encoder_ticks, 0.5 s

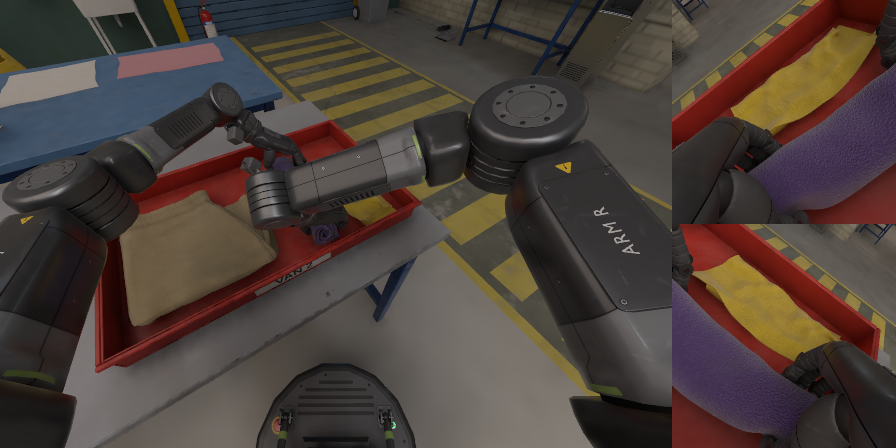R joints 106 -1 -108 97 70 -98 150, 472 41 35, 11 10 -99, 66 -75 0, 44, tips 15 17 124, 21 76 126, 4 76 125, -13 76 122, -28 79 109. L joints 90 25 -85 47 118 -70 -53, 632 132 32, -15 -5 -99, -32 95 0, 42, tips 15 -18 124, 21 -74 126, 4 -75 125, -12 -75 121, -27 -77 109. Torso joints 205. Base. Head 0 46. Camera 140 1 481, 60 0 -80, 0 -100 0
3257,2037,818,3148,2841,936,3753,44,15,17,124,21,76,126,4,76,125,-13,76,122,-28,79,109,3075,2327,1085,2585,3390,1253,1447,42,15,-18,124,21,-74,126,4,-75,125,-12,-75,121,-27,-77,109,205,0,0,2048,2047,2569

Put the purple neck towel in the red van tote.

3262,2050,818,3153,2840,939,3745,57,15,9,124,21,84,126,4,84,125,-13,84,121,-27,86,109,3078,2314,1086,2571,3389,1251,1447,56,15,-10,124,21,-83,126,4,-83,125,-12,-84,121,-27,-85,109,204,0,0,2048,2047,2568
